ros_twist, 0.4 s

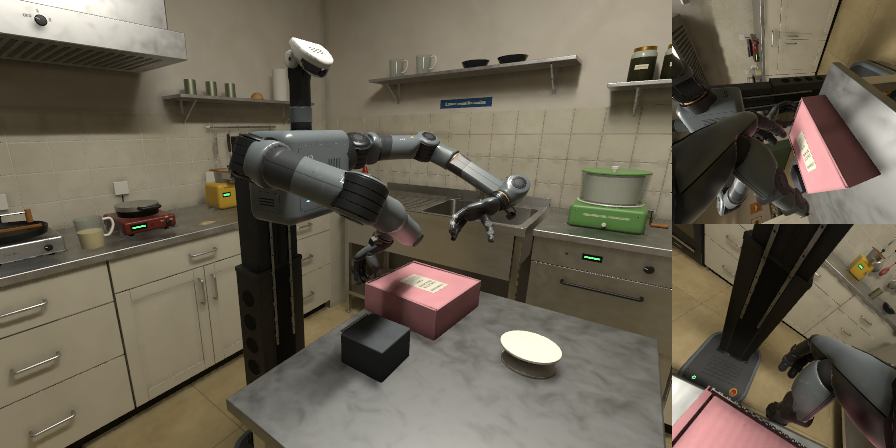R 216 106 49, 16 -2 -99, -97 18 -16, 49, tips 17 14 124, 26 79 125, 6 80 125, -16 80 121. L 471 286 193, 13 -78 -61, 99 15 1, 90, tips 16 6 123, 28 -100 125, 6 -100 124, -17 -100 121. Base. Camera 727 -779 512, -56 78 -26, 81 58 -1

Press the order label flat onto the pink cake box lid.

right_twist: {linear: {x: 0.000, y: 0.000, z: 0.000}, angular: {x: 0.00, y: 0.00, z: 0.00}}
right_gripper: {position: 0.049}
right_thumb: {thumb_x: 0.000, thumb_y: 0.000, thumb_z: 0.000}
right_index: {index_x: 0.000, index_y: 0.000, index_z: 0.000}
right_middle: {middle_x: 0.000, middle_y: 0.000, middle_z: 0.000}
right_ring: {ring_x: 0.000, ring_y: 0.000, ring_z: 0.000}
left_twist: {linear: {x: 0.001, y: 0.006, z: 0.001}, angular: {x: 0.00, y: 0.00, z: 0.00}}
left_gripper: {position: 0.094}
left_thumb: {thumb_x: 0.000, thumb_y: 0.000, thumb_z: 0.000}
left_index: {index_x: 0.000, index_y: 0.000, index_z: 0.000}
left_middle: {middle_x: 0.000, middle_y: 0.000, middle_z: 0.000}
left_ring: {ring_x: 0.000, ring_y: 0.000, ring_z: 0.000}
cmd_vel: {linear: {x: 0.000, y: 0.000}, angular: {z: 0.000}}
